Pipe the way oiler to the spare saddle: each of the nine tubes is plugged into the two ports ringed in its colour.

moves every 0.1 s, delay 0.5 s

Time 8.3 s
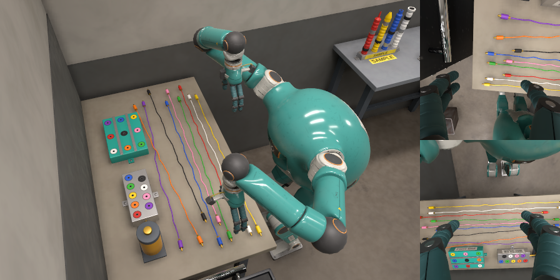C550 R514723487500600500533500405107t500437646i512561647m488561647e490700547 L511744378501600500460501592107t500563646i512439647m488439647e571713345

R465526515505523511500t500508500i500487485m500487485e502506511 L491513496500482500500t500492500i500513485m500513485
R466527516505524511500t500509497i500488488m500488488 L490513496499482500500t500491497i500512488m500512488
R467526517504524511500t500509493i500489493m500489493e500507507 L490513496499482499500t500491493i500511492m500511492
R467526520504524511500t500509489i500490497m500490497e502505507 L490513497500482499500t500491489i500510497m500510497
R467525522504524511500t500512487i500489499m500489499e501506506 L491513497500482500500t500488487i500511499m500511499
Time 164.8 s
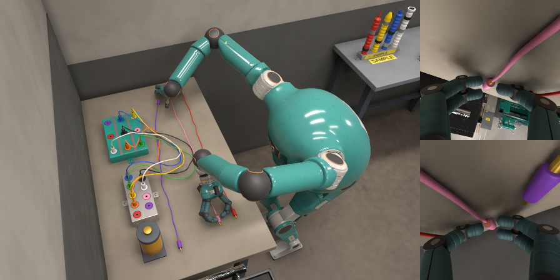C550 R443790572481569570403477497018t500482629i512518630m488517630e501721581 L504791396526569433581522554019t500518629i512482630m488482630e526713384

Rm500495500 Lt500502500i500501500m500505500
Rt500504497i500496498m500498498 Lm500505500
Rt500514492i500488495m500492494 Lt500496498i500504498m500502499
R500501500t500521485i500482490m500486489 L500503500t500486492i500512494m500508494
Rt500521484i500480488m500486490 Lt500479485i500518489m500513489
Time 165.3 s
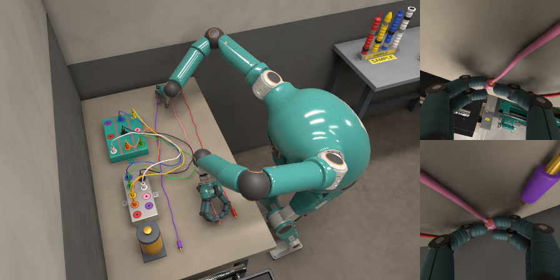C550 R443790571480568570403476497007t500487630i512514631m488509631e501721581 L503791396526569432580524555009t500513629i512486631m488490630e526713384

Ri500477487m500490494 Lt500479484i500521488m500513490
Ri500476486 Li500523487m500510494
Rt500519486m500490494 Lt500481486
Ri500475486 Lm500510494
Lt500481485i500525486m500510493
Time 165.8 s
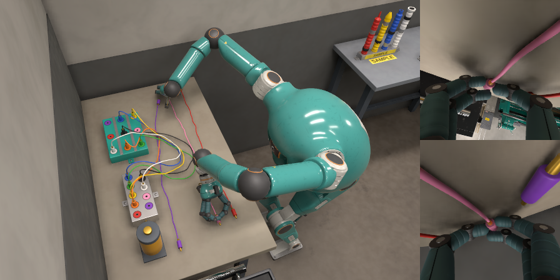C550 R443790571480568570403476497000t500491628i512515630m488500625e501721581 L503791396526569432580524554003t500511628i512486630m488496628e526713384

Rt500520485i500474485m500490493
hold
hold
hold
R499492500 L499494500
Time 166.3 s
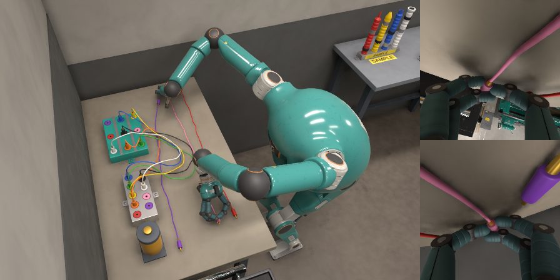C550 R443790571480569570403476497000t500492628i512515631m488497626e501721581 L504791397526569432580524554000t500508628i512485630m488502626e526713384

R499481499499501500500 L498484500501500500500
R497470493492504502500t500519485 L494472501507498505500t500482487i500524485m500508493e514480491
R495465487484508504500t500516488i500477486m500493494 L489466502513496510500t500485489i500522487m500506495
R491466479479509505500t500517488i500476486 L481466505518496512500t500487491i500520488m500504496
R489472472477510505500t500519486i500475484m500491493 L475471506520496513500
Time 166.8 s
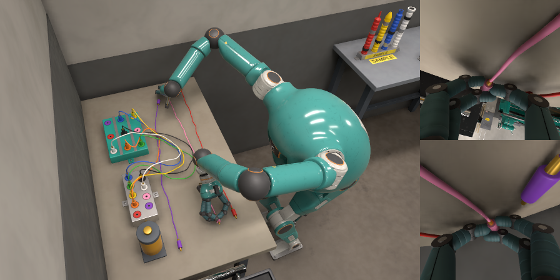C550 R443790571480569570403476497000t500492628i512515631m488497627e501721581 L504791397525569432580524554000t500508628i512485631m488503626e526713384

R487476468476510506500t500521484i500473482m500490491 L470475508520495514500t500486489
R487478467476509506500 L468478508520495514500i500519489
R487479466476509506500 L468479509520495514500t500486490
R487480466477510505500 L468480509520495514500e510500489
R487481466477510505500 L467482508520496514500
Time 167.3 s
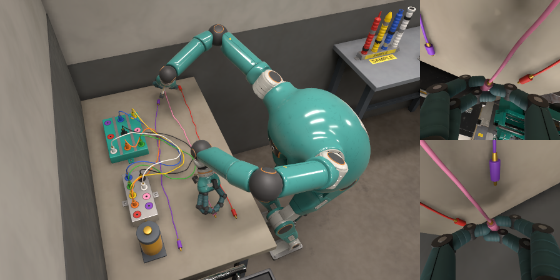C550 R441776565483581556405472511000t500492629i512515632m488497627e505718584 L498778398519582446575523562000t500508628i512485631m488503626e534705378

R487482465476510506500 L466483509520496514500t500485488i500520488m500505495
R487484464476509506500 L466484509520495514500
R487487464476509506500 L466485509520495514500t500486490i500519489m500504496
R487488463476510506500 L465488509520495515500t500484488i500521488m500506495
R487489463476510506500 L465490510520495515500t500482486i500523486m500508494
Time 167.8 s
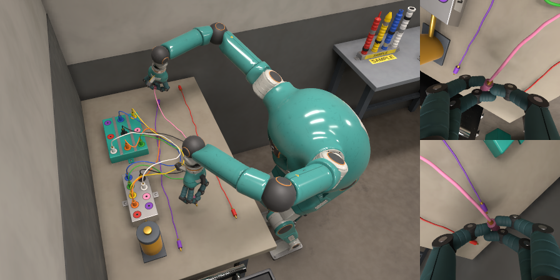C550 R434764546480596519412474540000t500492629i512515632m488497627e504715582 L481766404499598482564515576000t500508628i512485631m488503626e541704370

R487491462476509506500 L465491510520495514500t500480483i500524484m500509492
R487493462476509505500 L464493510520495514500e498514494
R486494462476509506500 L463495510520495515500t500479483i500526484m500510492
R487497463476509506500 L465498510520495515500
R489510467476510506500t500520485i500472481 L472513508520496514500
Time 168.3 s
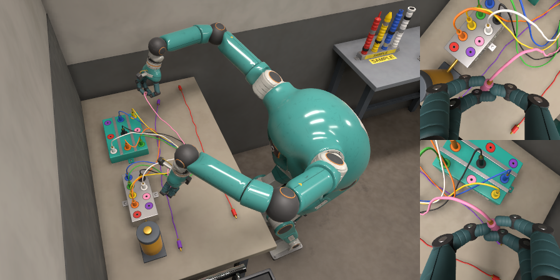C550 R427755526470593481424489564000t500492629i512515632m488497627e503715581 L462758410473595517554500584000t500508628i512485631m488503626e543709364

R492524474477509506500 L480527505519496514500
R497536486484506504500 L490537502514496510500
R501541496491503502500e501508504 L497539500507498505500
R501537501495501501500e499506501 L500535500t500481485i500525484
R501529501e498503499 L501527501t500484487i500523486m500507494
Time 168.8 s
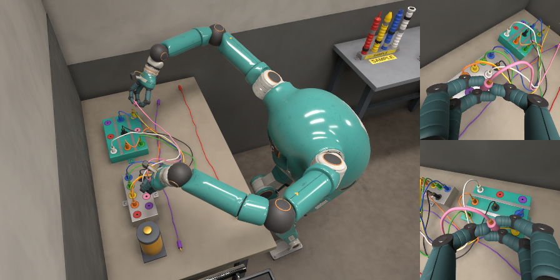C550 R419751504455574449437514576000t500492629i512515632m488497627e502717581 L442754416448572545549482585000t500508628i512485632m488503627e541718361

R501518500t500521482i500474485e498502499 L500515500t500486490i500521488m500505496
L500505500
hold
hold
L500500500
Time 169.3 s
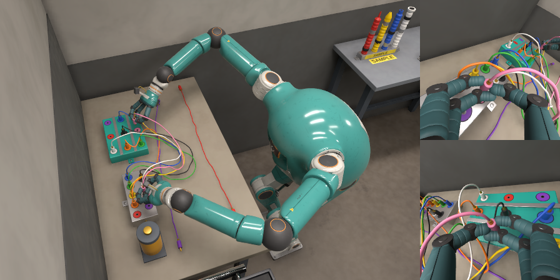C550 R416768497445556438443530577000t500492629i512515632m488497627e503722584 L436771417436554555548471583000t500508628i512485632m488503627e542735356

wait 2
R500502501 L501501500501500498500
R501505502498500500500 L502502500502500495500
R501506503 L501503501501500495500
R500506502 L500503501
R500506500 L500503501
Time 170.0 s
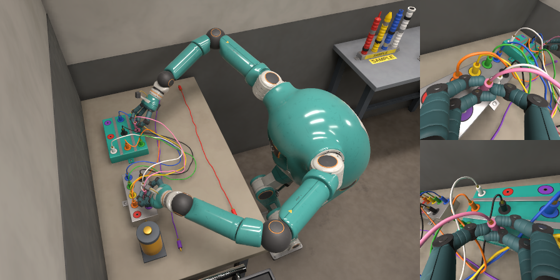C550 R417772497445556438443530577000t500493629i512515632m488497627e502723583 L436775418436554555548472583000t500508629i512485632m488503627e541736355

R500506500 L500505500
R500507500499500499500 L500507500
R500509500 L500508500
R500509500 L500508500
Lt500483488i500523485m500507494
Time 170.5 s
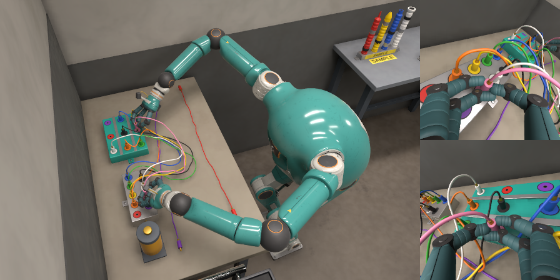C550 R417774498445555437443531576000t500493629i512515632m488497627e503724584 L437776418439556556546468582000t500508629i512485632m488503627e541737356

Lt500482486i500525484m500509493
Lt500480484i500526482m500510491
hold
hold
R499511500500503497500 L499509499500503498500
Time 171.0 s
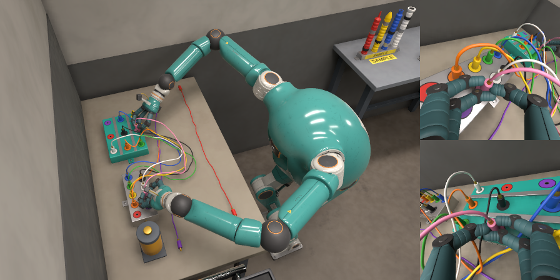C550 R417776498445554436443532576000t500492629i512515632m488497627e502724584 L437778418439556556547468582000t500508629i512485632m488503627e541738356

R498514500500505496500 L499512499500504497500
R499514501500500497500 L499513499500499498500
R499515502501493497500 L499514500500493498500
R499515502501490498500 L499514500500491498500
L499514500500494498500
hold
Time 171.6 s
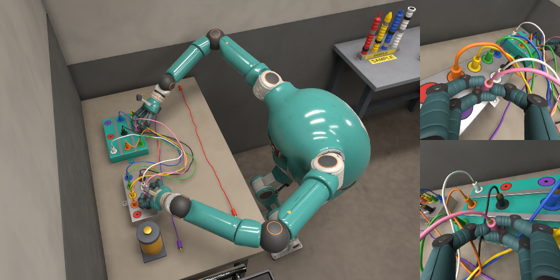C550 R417777498444555438445533577000t500492629i512515632m488497627e502724583 L437779418441556558549468581000t500508628i512485631m488503627e540739356

R499514500
hold
hold
hold
hold
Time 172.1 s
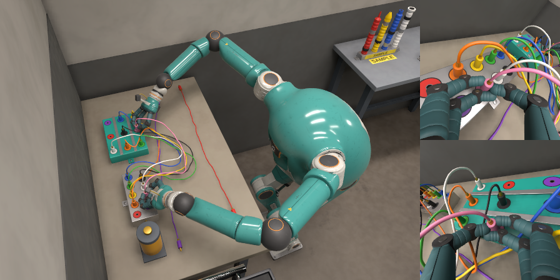C550 R417777498450555433439533572000t500492629i512515632m488497627e501726583 L436779418435555552541467585000t500508628i512485631m488503627e541736356

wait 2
R500513501504496495500 L500515500495497493500e494486507
R500513501508494493500 L501515500490495488500e489473516
R500513501509498492500 L501515499488499485500e488481517
R501513502510502492500 L502515498489502485500
R500514503507497495500 L502516497493497489500
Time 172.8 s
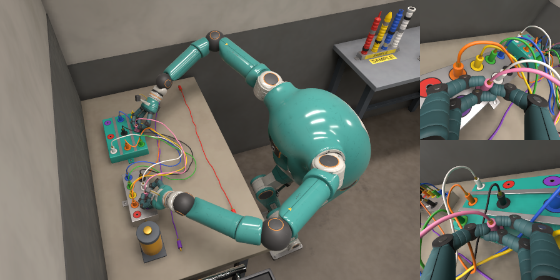C550 R417778498450556434439532573000t500492629i512515632m488496627e501726583 L436779418435555552541467585000t500508628i512485631m488503627e541735356

R500516504503492497500 L502518498497491494500t500479483i500525485
R500517503502498497500 L503519497499498497500
R500517502502509497500 L503519496499509497500
R501517501501515498500 L502515496499514497500
R501516502501514497500 L502514496499514497500
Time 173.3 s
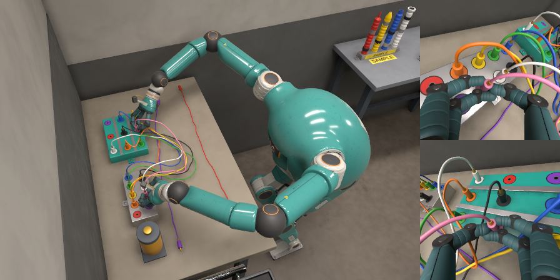C550 R417778498457567440440528574000t500492629i512515632m488497627e498724580 L436780418444572542534474590000t500508628i512485631m488503627e536726363

R500514503503504496500 L502506497498508496500
R500511503505495494500 L502499497497501495500
R501504503506498494500 L502501498498496497500
R501499502506504495500 L502505498499493499500
R500502502503502497500 L502506498500491499500
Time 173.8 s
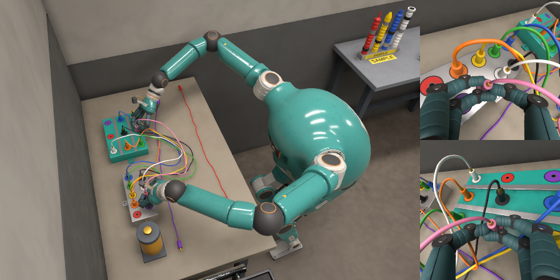C550 R417779498454568444444527578000t500492628i512515632m488496627e498724579 L436781418448574543538476589000t500508628i512485631m488503627e535728364

R500505502501496498500 L502507498500490498500
R500507503501492499500 L502508498500492498500
R500508503501490499500
hold
R500508503
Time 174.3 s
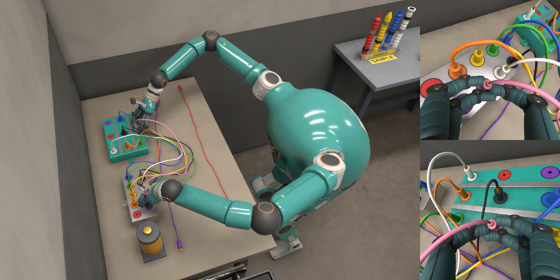C550 R417778498457575450448524582000t500492629i512515632m488496627e497722577 L437781418451576542539477589000t500507628i512485632m488503627e534727365

R500508503501499498500
hold
hold
R500506502i500476485m500490491 L501506498t500484488i500521489m500508494e500498501
R499503501t500515488i500480489m500497495 L501504499t500494496i500508497m500503498e499497502
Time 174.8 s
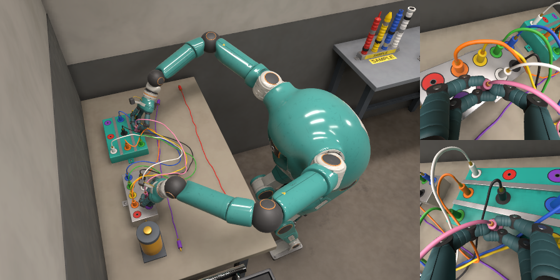C550 R417778498462575446440524576000t500492629i512515632m488496627e496723577 L436781418447576537530476592000t500507628i512485632m488503627e534725365

R499500501t500500497i500493495m500511501 L500501499t500501500i500500501m500499500
R498496501t500489502i500502498m500517503 L499498499t500502500i500498500m500498500
R498492501t500488502i500503498m500520503 L499494499t500503500i500497500m500496500
R499488501t500489502i500504499m500519503e502492499 L499490498t500504500i500496500m500496500
R501478503t500495500m500516503e505491502 L502482496t500509500i500492498m500483501
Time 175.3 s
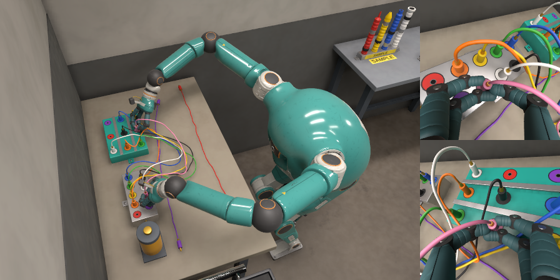C550 R417778498463575446439525575000t500492629i512515632m488496627e496723577 L436781418447576537530476592000t500507628i512485632m488503627e534724365

R503467506501500500500t500500499i500501500 L505474496i500496498m500483502
R506458510504499499500m500502500 L508465496t500505501i500500499m500487503
R508455513508497497500m500496500 L510461494499502500500t500502501i500505500m500493502
R511463518515495495500m500494499 L514463488494507498500i500504500
R514475523521493492500 L519469484490514496500
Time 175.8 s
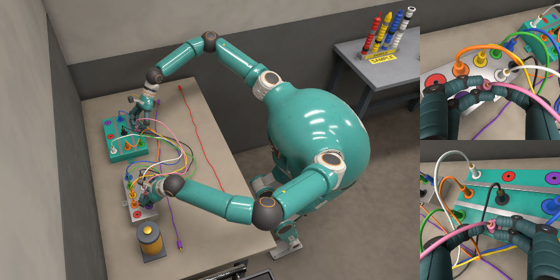C550 R417776499464576446439525576018t500481630i512517630m488515630e496722576 L436778417448577536529476593004t500511629i512481633m488500627e534723366

R517489528525493491500 L524481479488517495500e510488497
R519500531526492491500m500499500e497487488 L528495475487518495500
R520506532526492491500 L530504472486517495500
R519509532525492491500 L530510473487517495500
R516512532525492491500 L529513473487518494500
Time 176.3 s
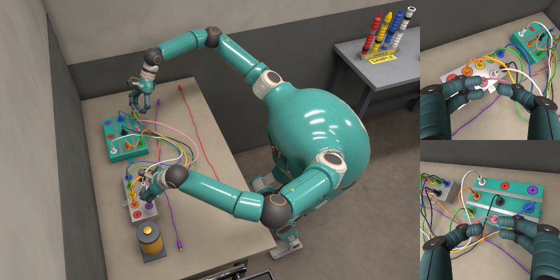C550 R421756505469584455437518576022t500481629i512518630m488521631e498716576 L441761414450579536533479592020t500519629i512481631m488483630e539716364

R512515533525492491500 L529516474487518494500
R508519532525492491500 L528518475487517495500
R505522531525492491500 L528521476487517495500
R501525530525492491500e489503485 L527522476487518495500
R497527528525492491500e487504482 L526523477487517495500e511501493
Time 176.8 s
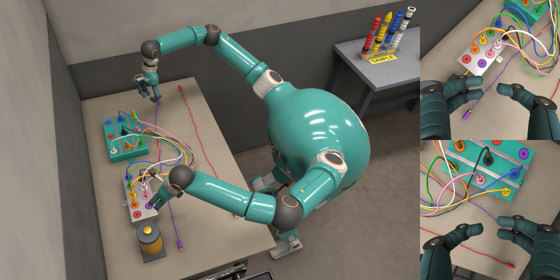C550 R431755522488599494427495569020t500481629i512518630m488518630e497711571 L457758400468590529560496580020t500519630i512481631m488482630e546712360

R496529526525492491500e485508480 L523525479487516495500e509501494
R496531524524492492500e485512480 L519524483489515495500e506503494
R496531518520494494500e486513482 L513524489492511496500e503505496
R498528511514496495500 L507520494495506498500
R499517505507497497500 L503512497497503499500
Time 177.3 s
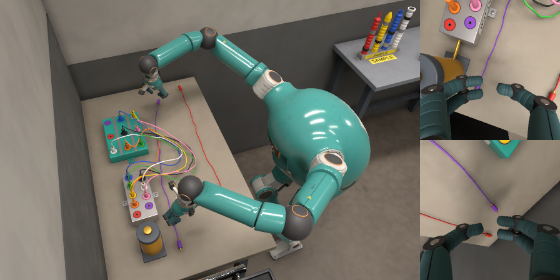C550 R436765541501592539416480551020t500481629i512518630m488518630e493712566 L472768386484598514583505555020t500519630i512481631m488482630e552714354

hold
hold
L500500501
Li500510504m500512504
Li500493507m500494507
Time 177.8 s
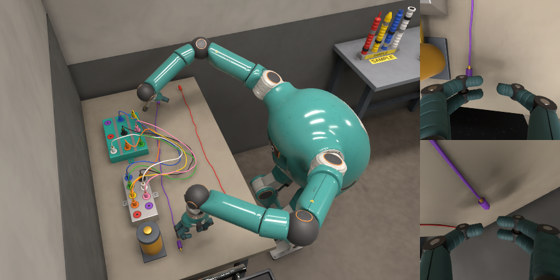C550 R434781552506570572408476531020t500481629i512518630m488518630e485717556 L481780378493600499594507533020t500519630i512481631m488482630e555716351

Li500481507m500481507
Li500480507m500479507
Li500485505m500484505
Li500490505m500490505
Li500491504m500491504
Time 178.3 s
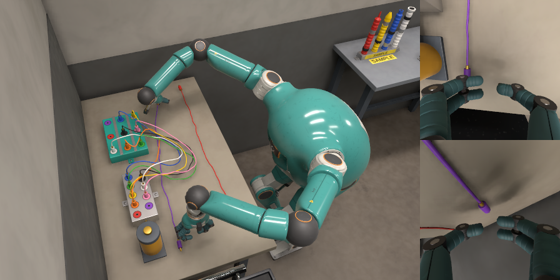C550 R433782553506568573407476529020t500481629i512518630m488518630e485718555 L482781378493600498594507532019t500519630i512483632m488484632e555716351

Li500491503m500491503
Li500490503m500491503
Li500490502m500491502
Li500490502m500491502
Li500490501m500491502
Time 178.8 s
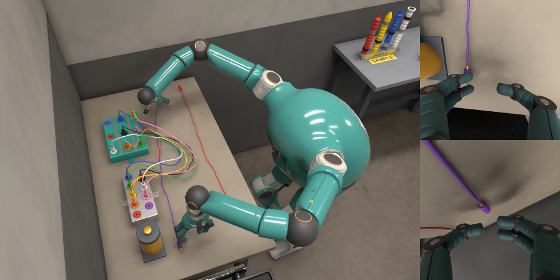C550 R433782553506568573407476530020t500481629i512518630m488518630e485718555 L482781378493600498594507533040t500519630i512462643m488463642e555716351

Li500490500m500491501
L500502500i500490500m500490501
L501510501i500490499m500490500
L502519501i500490499m500490499
L501521501i500493499m500491498
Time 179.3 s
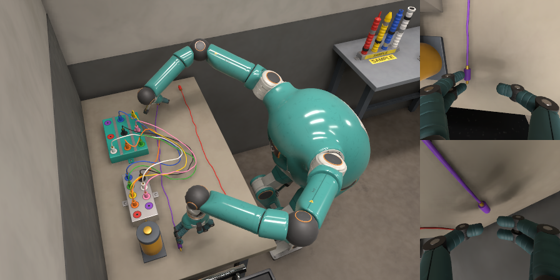C550 R433782553506568573408476530020t500481629i512518630m488518630e485718555 L482781378493600498594507533054t500519630i512446648m488449647e555716351

L501517500
L507509502
L514503505
L517500506
L518500506
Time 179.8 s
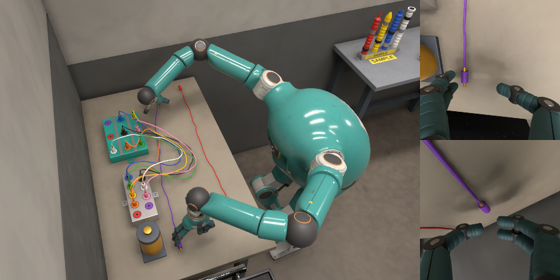C550 R433782553506568573408476530020t500481629i512518630m488518630e485718555 L482785378493600498594507533071t500519630i512430648m488432648e555718351

L517500506
L515499505e510495497
L508498503
L500494500
L498484499
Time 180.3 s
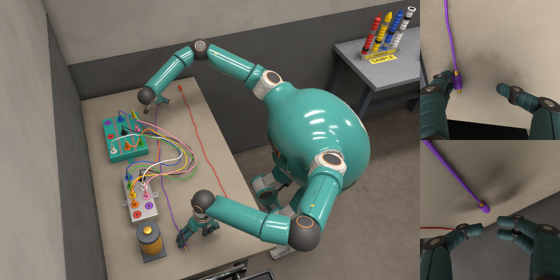C550 R433782553506568573408476530020t500481629i512518630m488518630e485718555 L487790380493600498594507533076t500519630i512426647m488427647e557719349

L499476500
L500482500
L500493500
hold
hold
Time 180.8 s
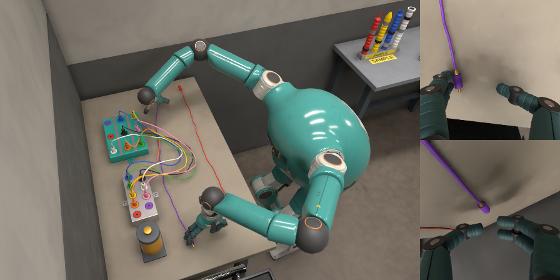C550 R433782553506568573408476530020t500481629i512518630m488518630e485718556 L493789382493600498594507533076t500519630i512426647m488427647e561717347

L496493499492494497500t500513505i500505500m500504500
L492487498484488495500t500510500i500512500m500512500
L487488498480486494500m500512500
L484494496479485494500i500510499m500511499e462488532
L482498495480485494500i500510500m500511500
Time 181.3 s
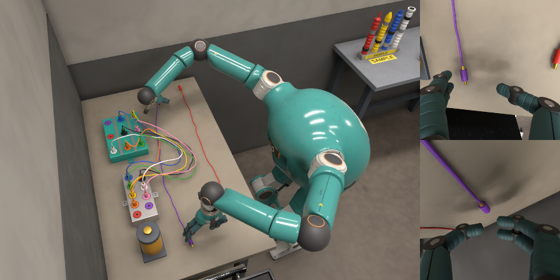C550 R433782553506568573407476530020t500481629i512518630m488518630e485718556 L492782381493600498594507533076t500519630i512426647m488427647e562716348

L481500494480486494500i500511500m500512500
L482505494480486494500t500505506i500511500m500512500
L483509494480486494500t500512510i500511499m500512496
L488514496483488495500i500511495m500512491
L494516499487492497500t500507505i500512489m500513485
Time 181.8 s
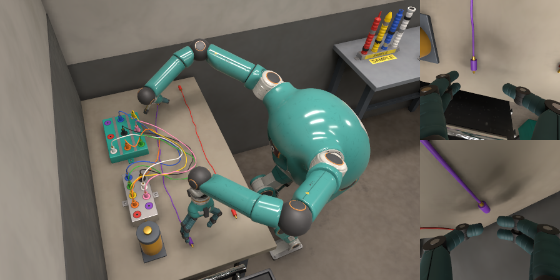C550 R433782553506568573407476530020t500481629i512518630m488518630e485718556 L488778379505596471587510548072t500529630i512439647m488440647e548711358

L498511500493496499500t500503503i500513485m500511488
L499504500i500511489m500510493
L500501499500500500500i500510494m500510498
Li500509498m500511499
Li500507500m500505500
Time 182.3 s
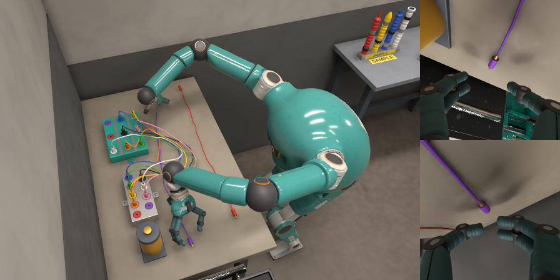C550 R433782553506568573407476530020t500481629i512518630m488518630e485718555 L479780376526579444574522564064t500539638i512456645m488460643e529715377

Li500505500m500505500
Li500505500
Lt500491495i500502499m500503499
Lt500478486i500508496m500509496
Lt500488489i500502500m500501500
